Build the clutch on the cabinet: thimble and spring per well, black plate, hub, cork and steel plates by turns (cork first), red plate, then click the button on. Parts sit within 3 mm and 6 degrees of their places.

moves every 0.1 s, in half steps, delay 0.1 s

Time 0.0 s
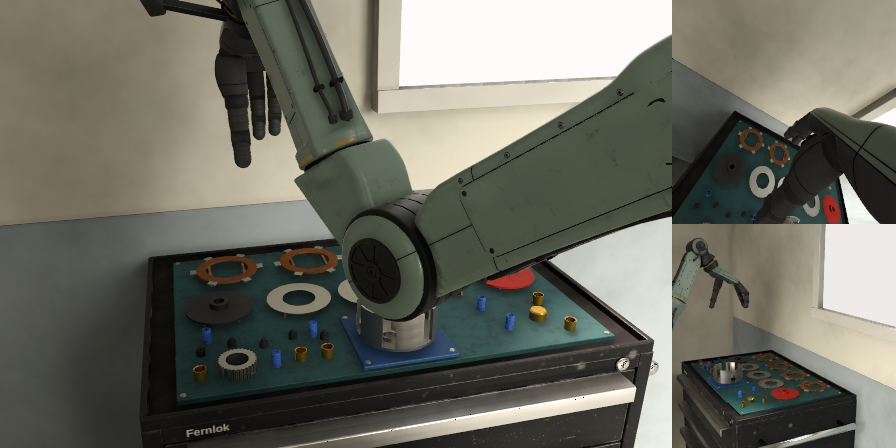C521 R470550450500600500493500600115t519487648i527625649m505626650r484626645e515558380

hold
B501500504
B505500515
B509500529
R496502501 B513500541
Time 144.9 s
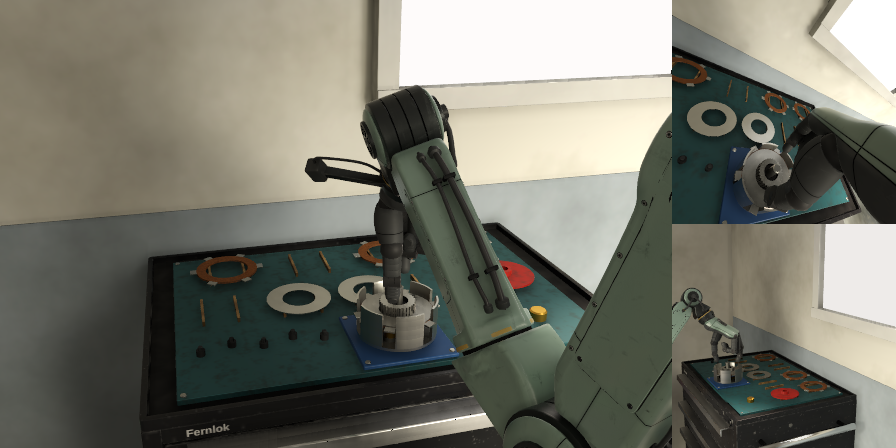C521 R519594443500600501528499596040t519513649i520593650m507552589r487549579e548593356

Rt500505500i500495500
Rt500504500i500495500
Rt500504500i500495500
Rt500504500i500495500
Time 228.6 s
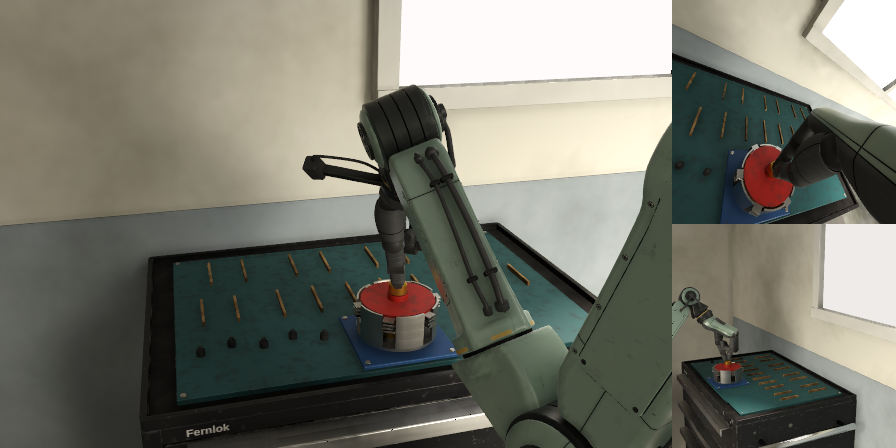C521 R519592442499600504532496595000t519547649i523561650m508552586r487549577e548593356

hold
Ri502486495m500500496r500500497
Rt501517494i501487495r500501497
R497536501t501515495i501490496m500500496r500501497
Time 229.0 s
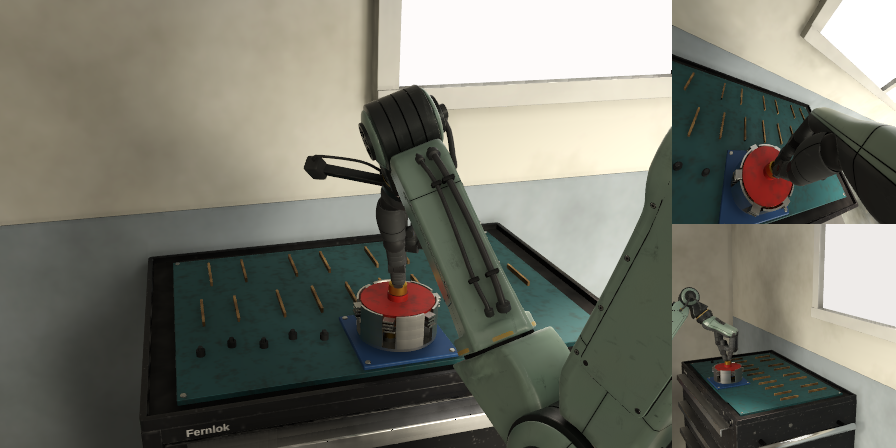C521 R520592443499600505533496594000t520547650i524561650m508552582r487549573e548593356

R500526500t502513496i502491497m500500497r500501497
R500516500t501511497i501492498m500501497r500501497
R500506500i501493498m500501499
R498500499t501510497i501494498r499500500
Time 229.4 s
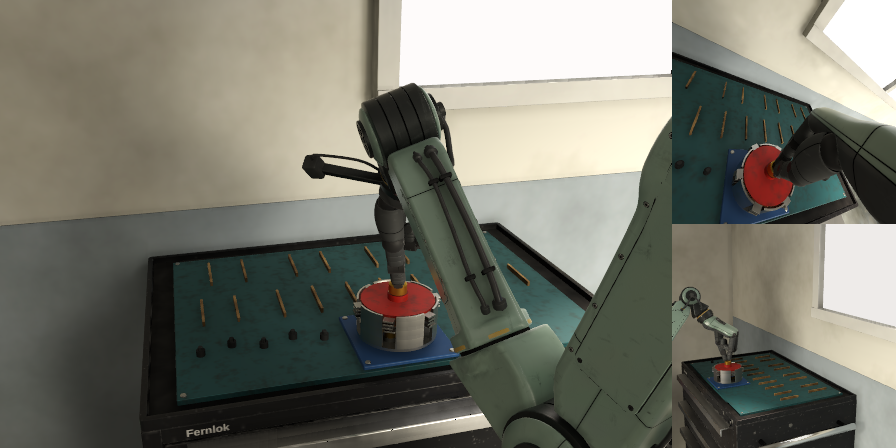C521 R519592443500600503532497595000t519547650i523561650m508553577r487551569e548593357

R498494499i501494498m500500502r500500501
R500494500t501503499i500499500m500500504r500499504
Rt501491500i498514502m500500507r500499506
Rt501484499i497519500m500500507r500499507
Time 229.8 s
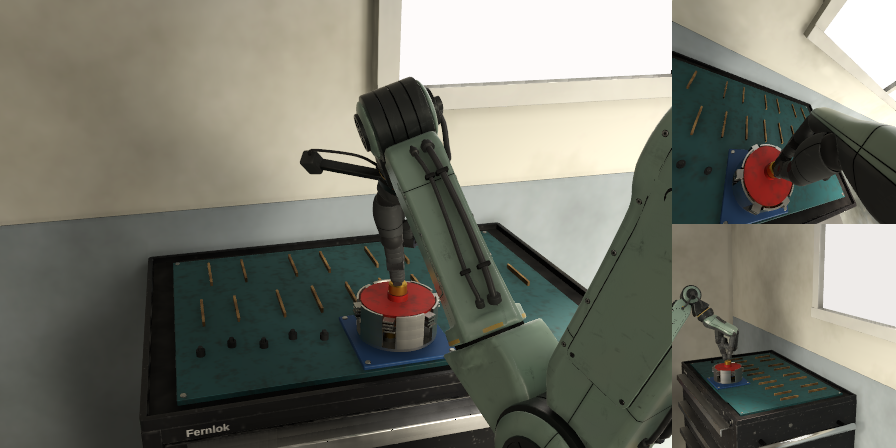C521 R519591442500600502532498595000t519547650i523561650m508553579r487551570e547593358

R500500500t501484499i497519500m500500507r500499507
Ri498515499m500499506r500499505
Ri500506499m500500503r500499503
Ri500501499m500500502
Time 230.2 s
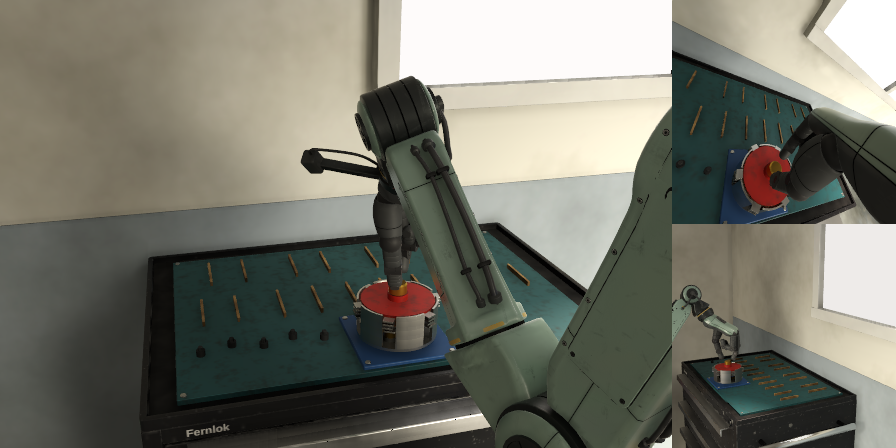C521 R519591442500600502532498595016t520532649i520581651m508553588r487549578e547593358

hold
hold
hold
R500510500
R500518500
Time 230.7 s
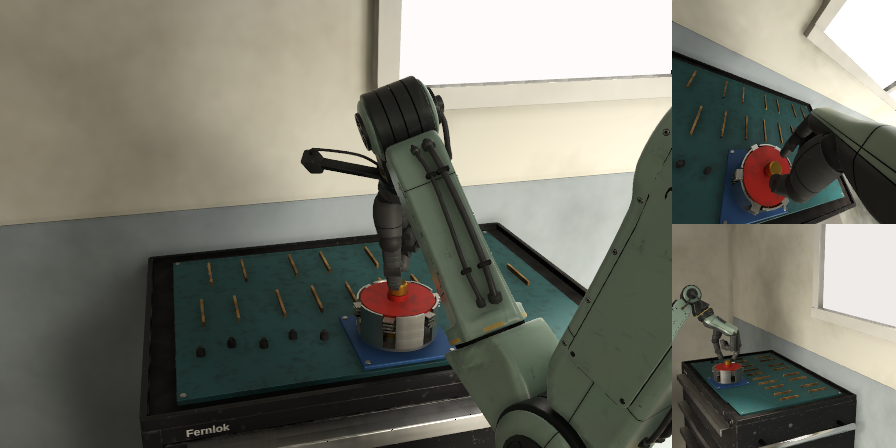C521 R519591443500600502532498595018t520530649i520582650m508553590r487548579e547593358

R500522500
R500520500
R500512500
hold
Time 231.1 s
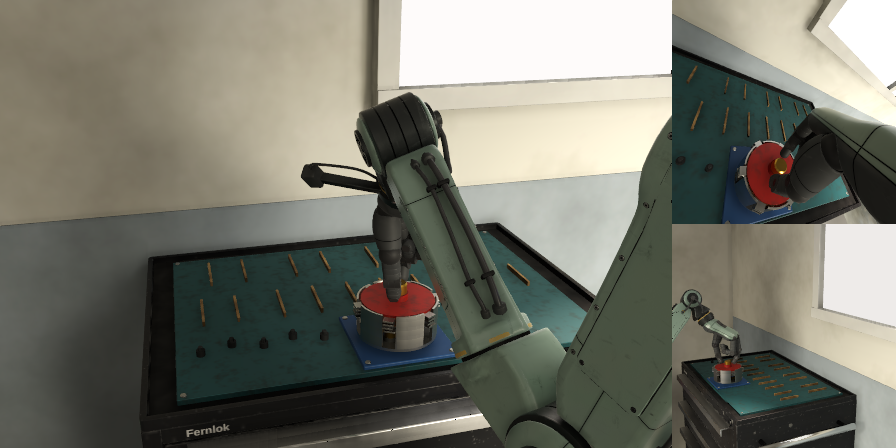C521 R519596443500600501532499595018t520530649i520582650m508553590r487548579e548593355

hold
Rt500502500i500499500
Rt499505500i500496500
hold
Rt500504500i500496500
Rt500504500i500496500
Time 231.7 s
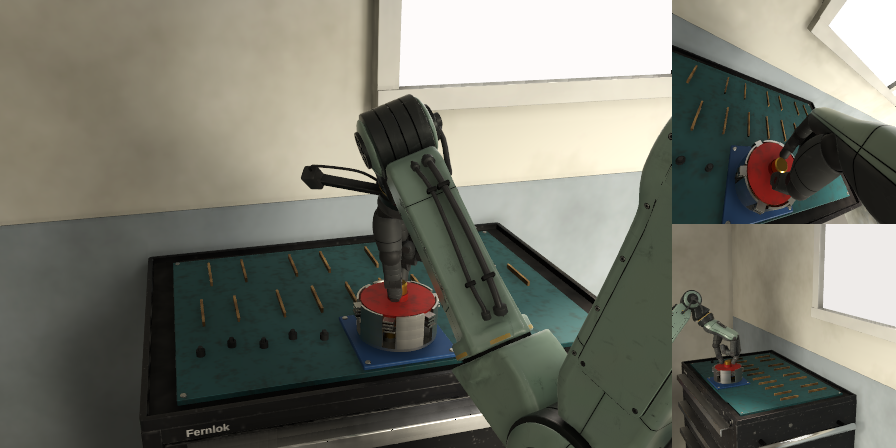C521 R519596443500600502532498595012t519534649i520578650m508553590r487548579e549594355

Rt500499500i500496500
Ri500498500
Rt501504499i501497499m500500499r500500499
Rm500500496r500500497
Ri501497499r500500496
Rt500504499m500500496
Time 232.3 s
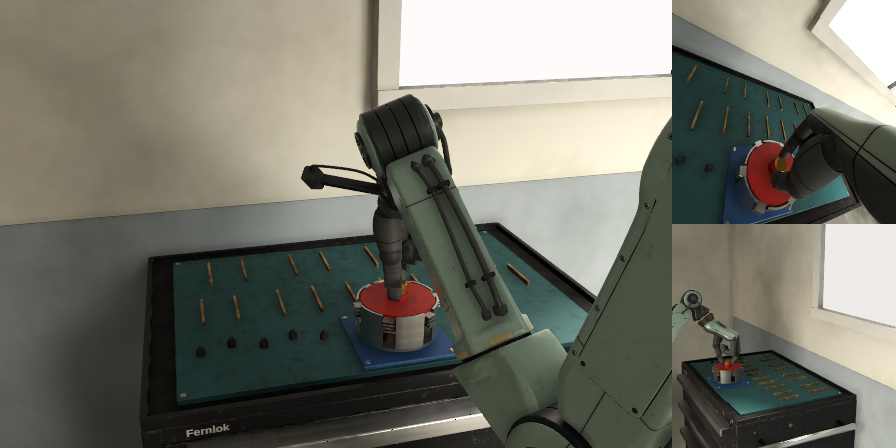C521 R519596443500600502532498595010t520535649i521576650m508553587r487548578e549594355

Ri500496499m500500496r500501497
hold
Rr500501498
R500496500
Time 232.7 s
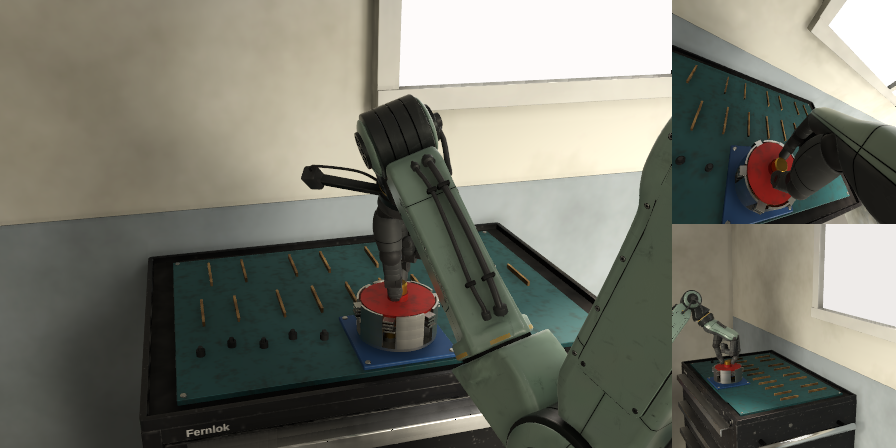C521 R519596443500600502532498595010t519536648i521576650m508553583r487549574e549594355

R500494500
R500494500
hold
hold
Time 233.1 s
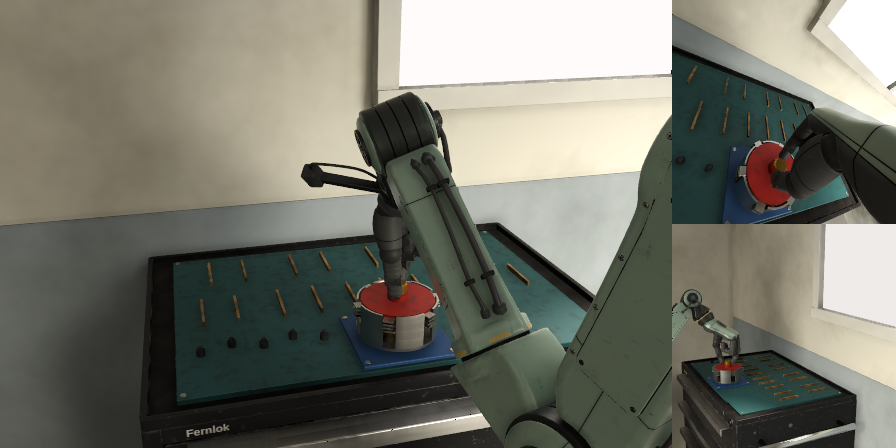C521 R519595443500600501532498595010t519536648i521576650m508553583r487550573e548594355

hold
Rt500502500i500498500
Rt500499500i500499500
Ri500501500
hold
Rt500499500i500501500
Ri500502500
Rt500496500i499504500
Rm500500501r500500501
Ri499503500m500500503r500499503
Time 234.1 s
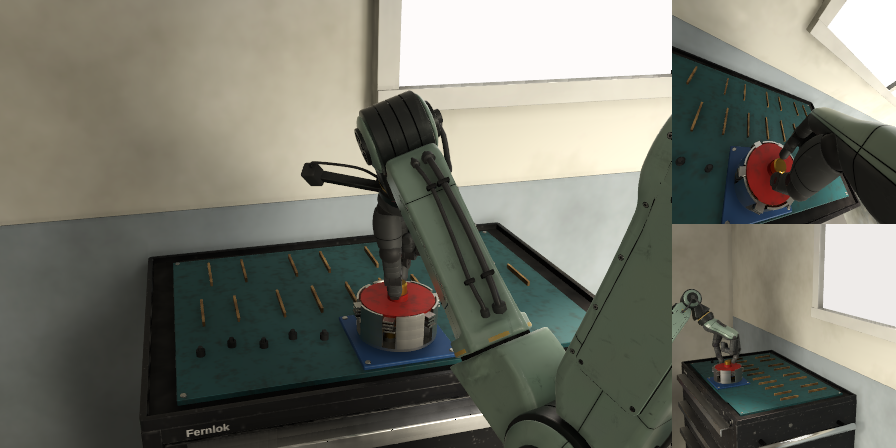C521 R519595443500600502532498595015t519532649i520580650m508553583r487550573e548593356

Ri500502500r500499505
Rm500500503
Rt500499500m500500503r500500503
R500492500r500500502
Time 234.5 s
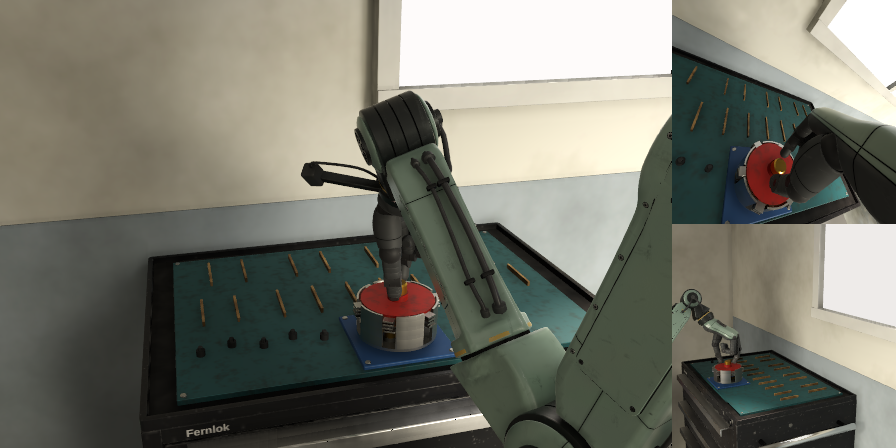C521 R519595443500600502532498595018t519530649i520582650m508553586r487549578e548593356

R500480500m500500502
R500464500m500500502
R499454497503500499500
R501440496507498500500t500497500i499503500
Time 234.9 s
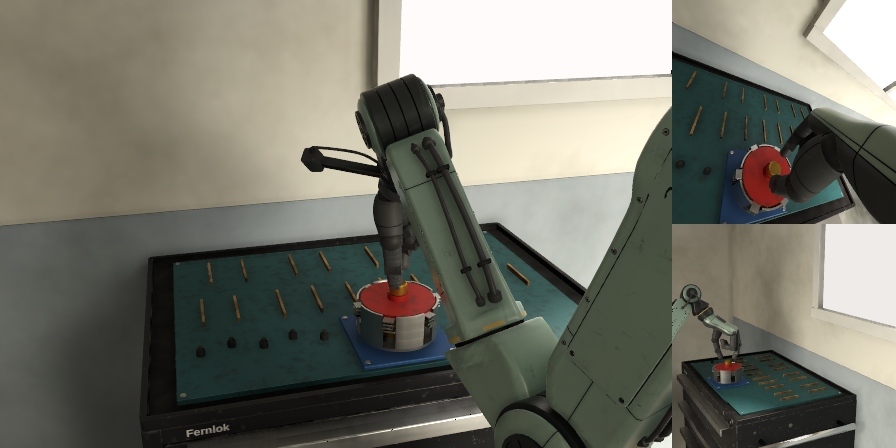C521 R519589443500600502532498595019t519530648i520583650m508553589r487548580e547593358

R503430492514496500500t500493500i499507500
R503426488520496499500t500492500i499508500
R503432488520494499500i500505500
R502448489517496500500
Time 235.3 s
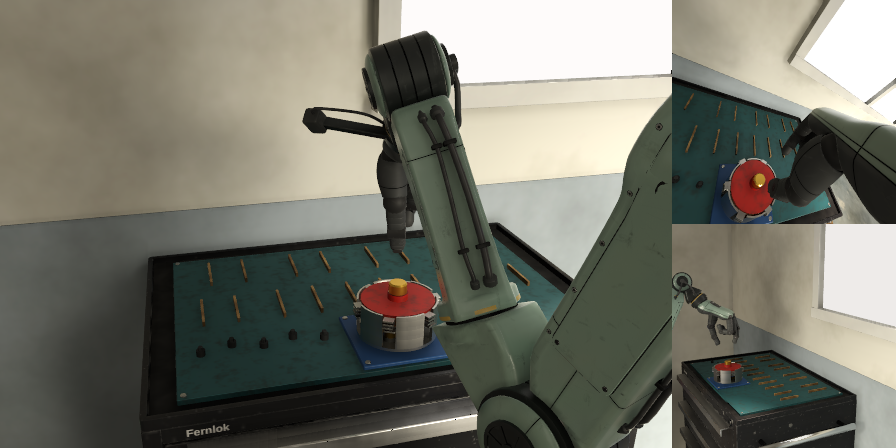C521 R520574441500599514529486595029t519523649i519590650m508553589r487548580e544591361

R502466494513498499500
R499482497t501500500
R500494500
R500500500500500500500
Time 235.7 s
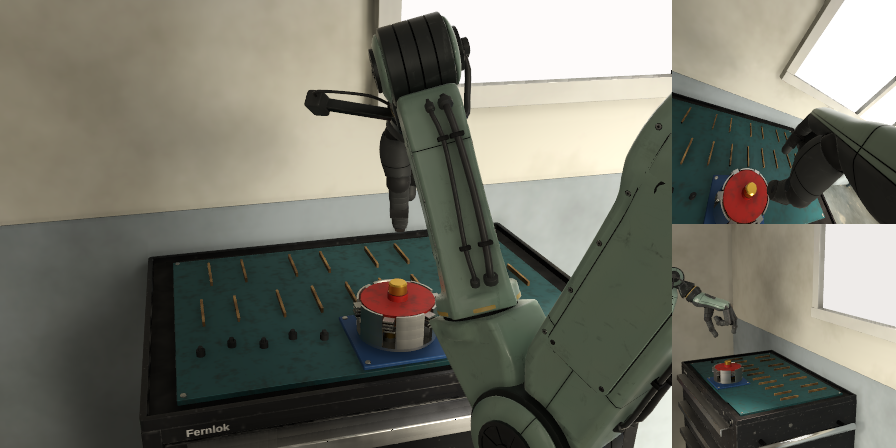C521 R520567440500598522528479594031t519522648i520590650m508553589r487548580e542591361

hold
hold
hold
hold
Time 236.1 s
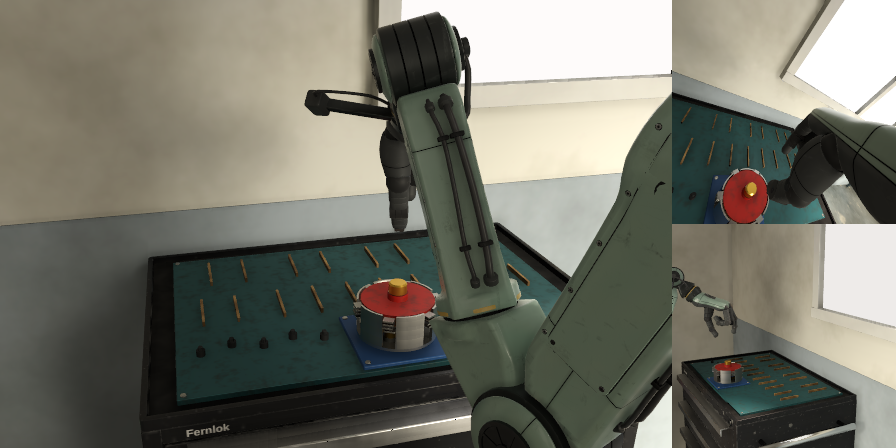C521 R520567440500598522528479594031t520522648i520590650m508553589r487548580e542591361

hold
hold
hold
hold
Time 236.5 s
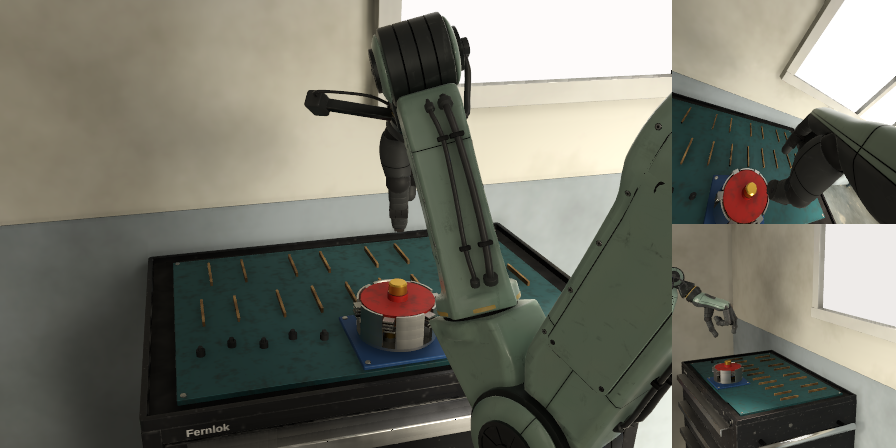C521 R520567440500598522528479594031t520522648i520590650m508553589r487548580e542591361

done
